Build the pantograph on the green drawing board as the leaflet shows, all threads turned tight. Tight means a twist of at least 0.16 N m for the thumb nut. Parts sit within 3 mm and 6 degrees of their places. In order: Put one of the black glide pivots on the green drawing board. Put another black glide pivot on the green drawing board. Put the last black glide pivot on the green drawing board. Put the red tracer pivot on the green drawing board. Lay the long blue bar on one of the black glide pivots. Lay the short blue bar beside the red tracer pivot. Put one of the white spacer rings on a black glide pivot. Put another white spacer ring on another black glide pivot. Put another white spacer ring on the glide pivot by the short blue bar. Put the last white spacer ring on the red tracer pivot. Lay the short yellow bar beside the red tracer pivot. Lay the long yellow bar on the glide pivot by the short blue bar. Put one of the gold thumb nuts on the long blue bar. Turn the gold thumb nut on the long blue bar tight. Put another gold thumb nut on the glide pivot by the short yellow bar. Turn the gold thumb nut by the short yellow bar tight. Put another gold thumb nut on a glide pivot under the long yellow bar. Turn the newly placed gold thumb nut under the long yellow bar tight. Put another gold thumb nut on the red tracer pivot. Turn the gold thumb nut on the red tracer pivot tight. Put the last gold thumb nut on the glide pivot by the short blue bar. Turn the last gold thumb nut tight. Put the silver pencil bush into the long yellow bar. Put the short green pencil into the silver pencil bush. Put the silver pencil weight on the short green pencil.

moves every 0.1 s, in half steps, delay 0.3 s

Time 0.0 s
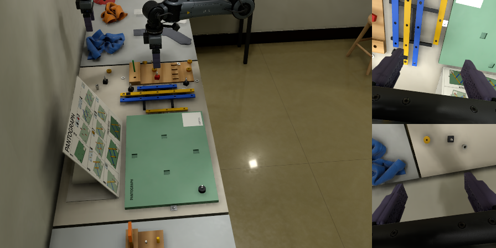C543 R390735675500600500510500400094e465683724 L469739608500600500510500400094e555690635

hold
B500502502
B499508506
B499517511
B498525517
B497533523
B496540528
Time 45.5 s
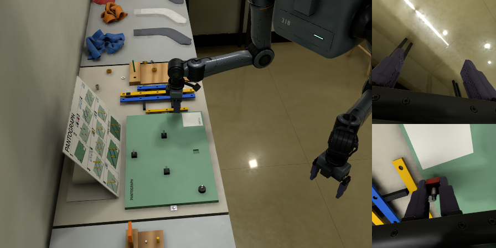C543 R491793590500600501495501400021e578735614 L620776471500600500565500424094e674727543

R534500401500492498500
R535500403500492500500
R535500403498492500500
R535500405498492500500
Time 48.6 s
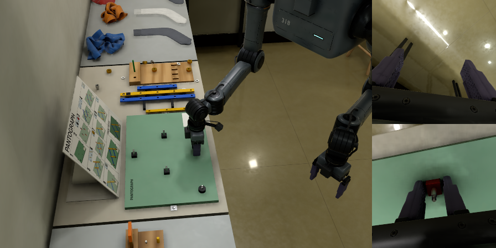C543 R511801537500600500510500400032e567735606 L620776471500600500565500424094e674727543

R490428517
R481442541e481498528
R466474569e498498532
R454494588e518500528
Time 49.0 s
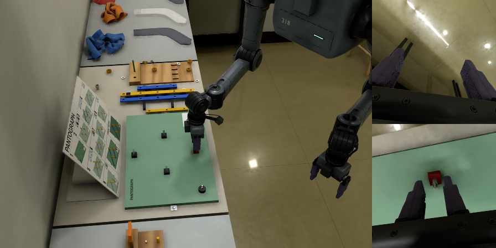C543 R510791538500600500510500400032e565735608 L620776471500600500565500424094e674727543

R453500596e525500521
R453502594e524500515
R453502594e519500508
R451500595e514500502
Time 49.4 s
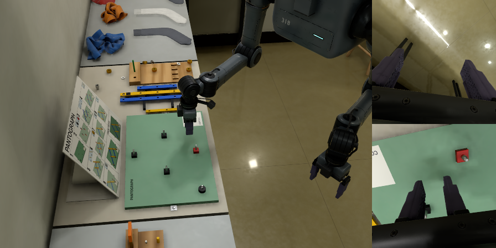C543 R502786554500600499510499400032e565735615 L620776471500600500565500424094e674727543

R451500593e508500497
R453500592e499500494
R453500594e493500491
R451500595e485500490
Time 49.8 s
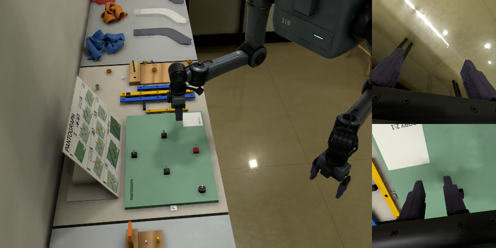C543 R491786575500600499510499400032e570735616 L620776471500600500565500424094e674727543

R453500592e477500491
R453500592e471500493
R453500594e463500496
R453502592e460498499
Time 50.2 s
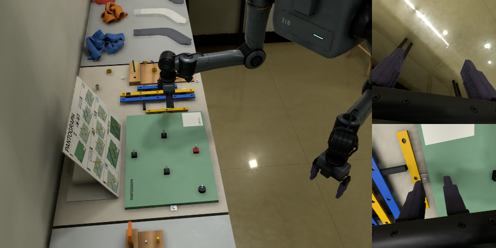C543 R481786596500600499510499400032e569735614 L620776471500600500565500424094e674727543

R454506586
R468518564
R485536528
R498536504
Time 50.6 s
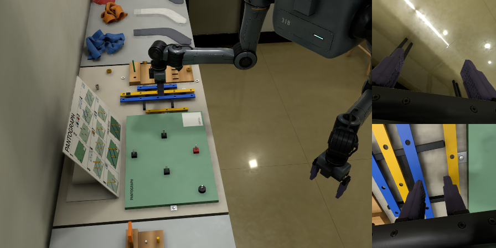C543 R470786617500600499510499400032e561735612 L620776471500600500565500424094e674727543

R502518498
hold
hold
hold
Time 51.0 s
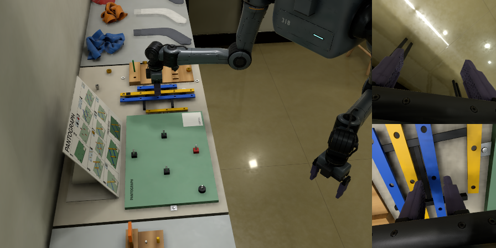C543 R467793623500600499510499400032e556735611 L620776471500600500565500424094e674727543

hold
R500522498500500500496
R498542500
R500540500
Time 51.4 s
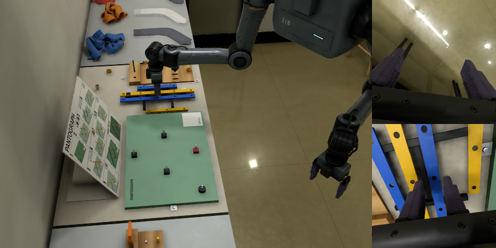C543 R467793623500600500510500400032e556735611 L620776471500600500565500424094e674727543

R500528500
R500516500
hold
hold
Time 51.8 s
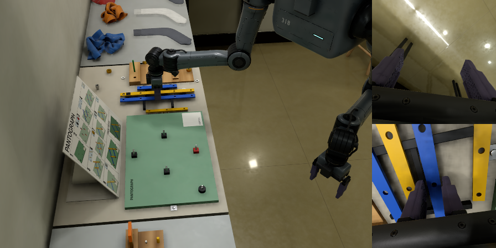C543 R467800623500600500510500400028e555734609 L620776471500600500565500424094e674727543

hold
hold
hold
R500500500502500500472
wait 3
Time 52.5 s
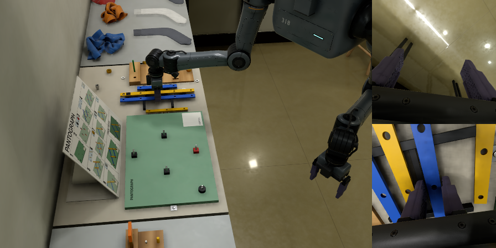C543 R467801623500600500510500400028e555734609 L620776471500600500565500424094e674727543

hold
hold
R500488498
R501466494500502500500
